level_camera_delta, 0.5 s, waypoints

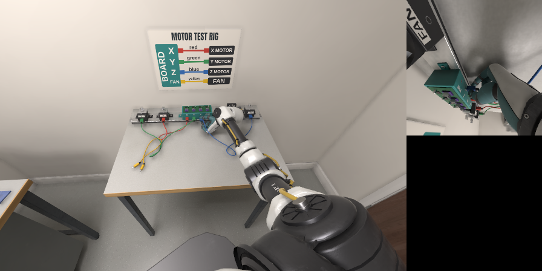R 4 592 688, -75 11 65, 0 98 -17, 0, tips 16 38 124, 15 59 125, 6 45 62, -10 43 56, -22 41 51. Base. Head -34 45. Camera 631, 1 72 69, 100 -2 0

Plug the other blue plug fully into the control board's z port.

R500500500500500500500t502504499i501495499m500500500r500500500l500500500 B500499500
